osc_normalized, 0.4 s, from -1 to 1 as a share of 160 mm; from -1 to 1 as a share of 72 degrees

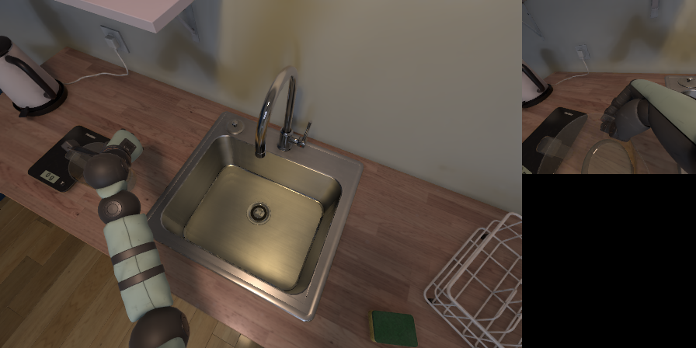R 430 576 1037, -11 70 -70, 99 9 -7, 0, tips 15 38 124, 21 50 125, 5 50 125, -11 48 122, -28 48 109. Base. Head 26 61. Camera 259 29 1612, 43 21 -88, 44 -90 0

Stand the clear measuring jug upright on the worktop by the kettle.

[-0.002, -0.003, -0.056, 0.000, 0.000, 0.000, 1.00, 0.000, 0.000, 0.000, 0.000, 0.000, 0.000, 0.000, 0.000, 0.000, 0.000, 0.000, 0.000, 0.000, 0.000, 0.000, 0.000, 0.000, 0.000, 0.000, 0.000]
